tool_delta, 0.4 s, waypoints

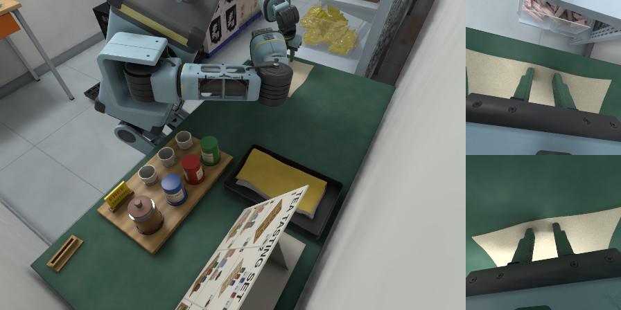R 101 714 943, 8 99 12, -84 0 54, 32. L 220 714 1125, 14 97 21, 84 0 -55, 32. Base. Camera 729, -3 78 62, 100 4 0

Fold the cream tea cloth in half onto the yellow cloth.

R500500503500500501495 L500500504500500500494 B500500500
